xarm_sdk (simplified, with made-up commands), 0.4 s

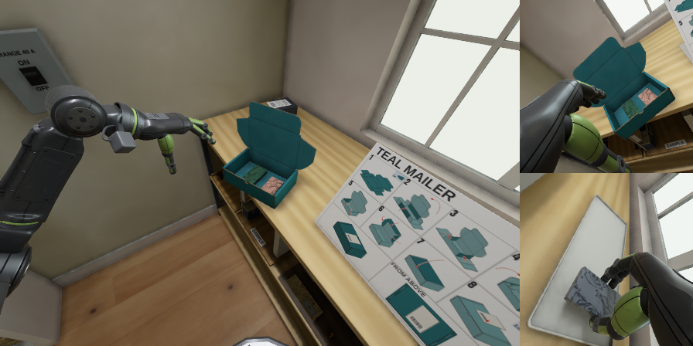R 272 -716 923, 8 -10 -99, 95 30 4, 49, tips 14 15 124, 23 79 125, 6 79 125, -10 41 57, -21 41 52. L 502 142 1126, 17 -20 -97, -64 72 -26, 96, tips 15 12 123, 21 -106 124, 4 -106 125, -12 -107 122, -27 -101 104. Base. Camera 104 -8 1441, 72 -3 -70, -4 -100 0
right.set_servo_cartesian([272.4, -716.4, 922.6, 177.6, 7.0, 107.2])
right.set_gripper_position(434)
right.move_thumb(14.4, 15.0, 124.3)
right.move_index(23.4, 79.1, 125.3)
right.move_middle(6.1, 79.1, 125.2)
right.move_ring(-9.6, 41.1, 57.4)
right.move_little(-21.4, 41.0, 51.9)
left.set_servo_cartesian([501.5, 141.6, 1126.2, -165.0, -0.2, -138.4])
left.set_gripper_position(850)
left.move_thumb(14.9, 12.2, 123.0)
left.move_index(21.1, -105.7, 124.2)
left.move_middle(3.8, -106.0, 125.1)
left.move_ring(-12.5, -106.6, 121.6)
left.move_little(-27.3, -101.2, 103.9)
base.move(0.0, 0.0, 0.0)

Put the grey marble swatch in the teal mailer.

right.set_servo_cartesian([320.0, -662.4, 996.2, 177.6, 7.3, 110.0])
right.set_gripper_position(302)
right.move_thumb(15.5, 39.4, 119.7)
right.move_index(22.7, 67.3, 124.0)
right.move_middle(6.3, 67.4, 122.6)
right.move_ring(-10.5, 42.7, 56.1)
right.move_little(-21.5, 42.2, 50.6)
left.set_servo_cartesian([501.0, 143.7, 1126.0, -164.9, -0.2, -138.4])
left.move_thumb(15.0, 12.2, 123.0)
left.move_index(21.1, -106.0, 123.6)
left.move_middle(3.8, -106.3, 124.8)
left.move_ring(-12.4, -106.8, 121.6)
left.move_little(-28.0, -104.5, 101.8)
base.move(-0.1, 0.1, 0.0)
